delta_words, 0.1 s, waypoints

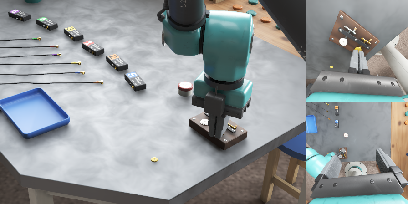R 257 302 928, -35 88 31, 73 6 68, 94. L 135 574 769, 0 100 -1, 89 0 -45, 2. Camera 614, 1 56 83, 100 -2 0

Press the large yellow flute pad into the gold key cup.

L left 1 down 1 tipaway 0 close 2
